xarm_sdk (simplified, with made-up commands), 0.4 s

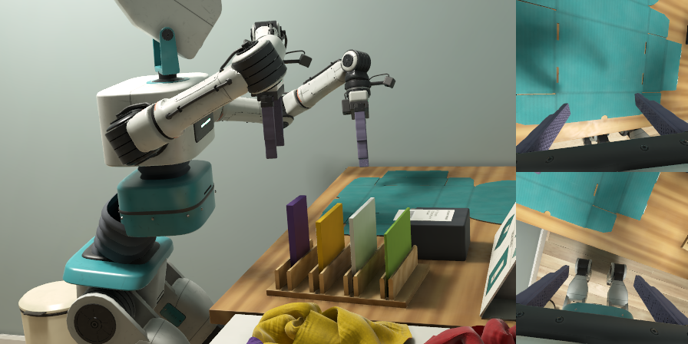R 305 16 186, 0 0 -100, 0 -100 0, 128. L 500 249 96, 3 -37 -93, 2 -93 37, 128. Base. Camera 559 -1783 552, -16 96 -23, 99 14 -8
right.set_servo_cartesian([304.7, 16.0, 186.3, 179.9, 0.0, -0.1])
right.set_gripper_position(850)
left.set_servo_cartesian([499.9, 248.6, 96.3, 158.3, -1.4, 1.7])
left.set_gripper_position(850)
base.move(0.0, 0.0, 0.0)

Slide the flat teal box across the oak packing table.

right.set_servo_cartesian([304.7, 16.0, 186.2, 180.0, 0.0, -0.1])
left.set_servo_cartesian([528.9, 206.2, 102.6, 172.6, -4.5, -7.5])
base.move(-0.1, 0.0, 0.0)
